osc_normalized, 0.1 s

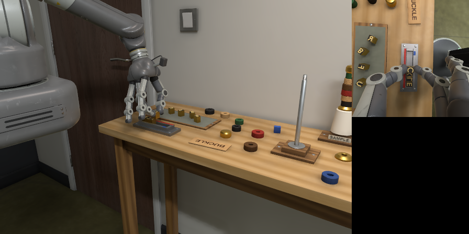R 516 123 68, -1 -37 -93, -99 -11 5, 14, tips 0 -20 175, 30 96 176, 0 18 178, -30 98 175. Camera -72 -559 348, 67 67 -32, 70 -71 -2

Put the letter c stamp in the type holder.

[0.003, -0.005, -0.020, 0.000, 0.000, 0.000, 1.00, 0.000, 0.000, 0.000, 0.000, 0.000, 0.000, 0.000, 0.000, 0.000, 0.000, 0.000, 0.000]
